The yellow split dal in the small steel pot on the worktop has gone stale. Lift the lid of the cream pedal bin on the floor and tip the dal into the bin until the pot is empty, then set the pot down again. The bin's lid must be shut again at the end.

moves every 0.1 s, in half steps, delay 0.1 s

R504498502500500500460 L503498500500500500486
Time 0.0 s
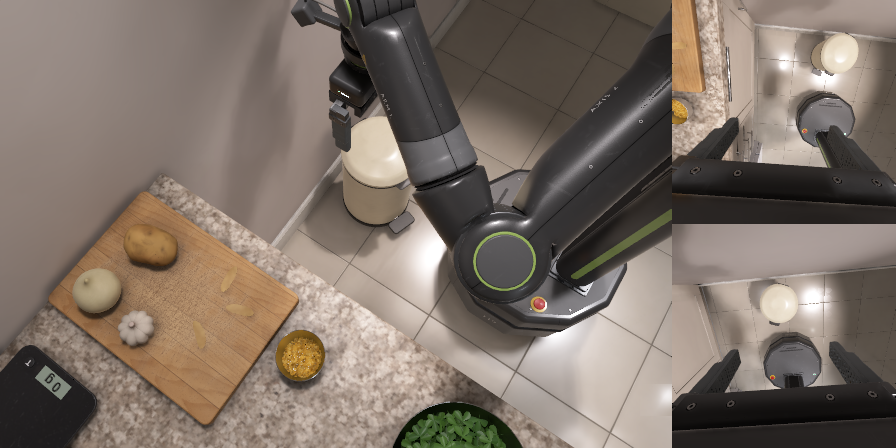C569 R523674463500600500556500583110e593638450 L507652354500600501556500583110e540626295

R510506502496498501460 L502502496500496503500
R517520503491496503460 L498508489500492506500
R528538507486492505500 L492518480501486510500
R535554505477488508500 L487526471502480511500
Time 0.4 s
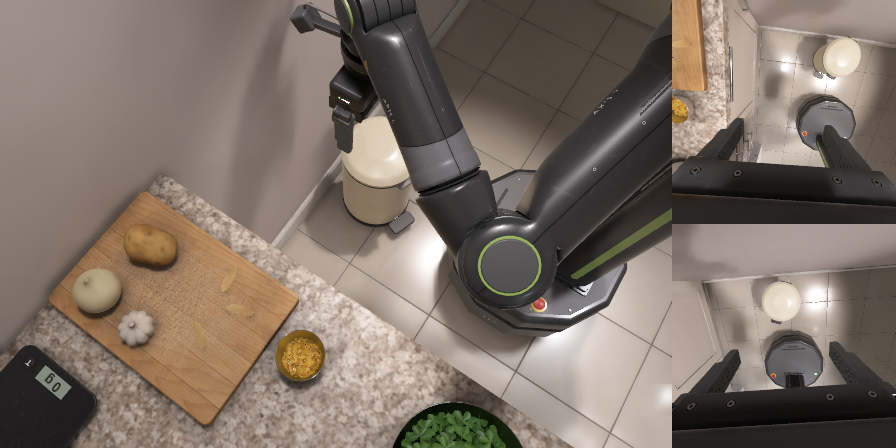C569 R526678464498600494554506584096e597643452 L505655352496600501551501586096e543625292

R541566500471488510460 L483532461502474517500
R541570491468488513465 L477536453502470520500
R540568484467490515500 L476538446502470523500
R538564476468492516500 L478538441502472523500
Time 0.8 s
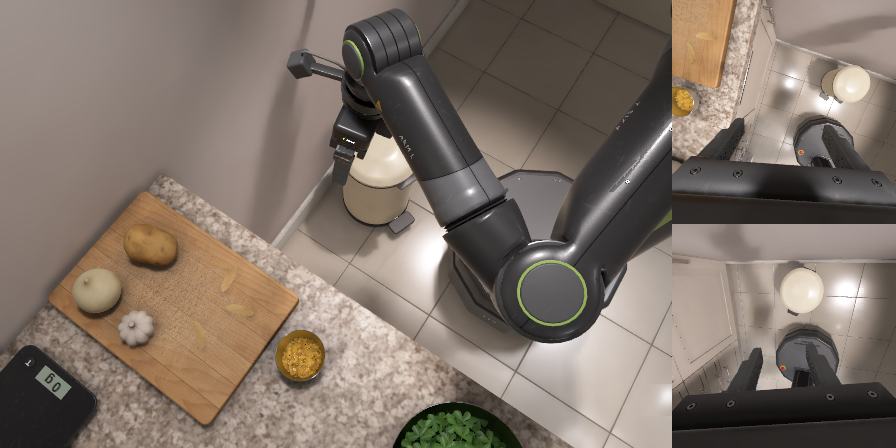C569 R534694462491595470544530584046e608654455 L500663342482598500531506595096e551618281

R535560467467496517500 L478538438502474523500
R532558461468498519500 L479536434501474524500
R528554457468500519500 L481534430501474527500
R527548453467504520500 L482534426502476528500
